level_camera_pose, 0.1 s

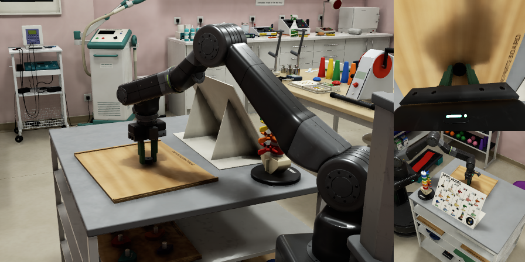R -155 502 1362, 0 100 0, 83 0 56, 31. Base. Camera 528, 0 29 96, 100 0 0
R461626591500600500583500556031 B500500500

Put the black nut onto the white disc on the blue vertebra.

R464619590500600500583500556021
